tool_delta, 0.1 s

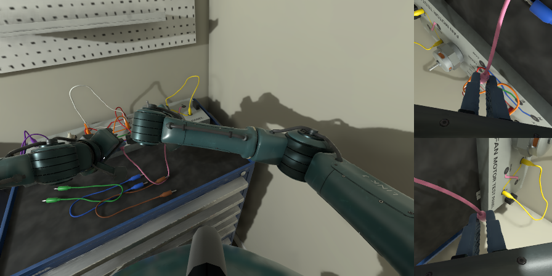R -85 355 422, 12 65 75, -52 -60 60, 11. L -257 372 366, 4 60 80, -69 59 -42, 10. Base. Head 0 43. Camera 1426, 0 68 73, 100 0 0

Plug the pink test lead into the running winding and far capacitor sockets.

R477510480499501551489 L497459515496504457490 B500500500
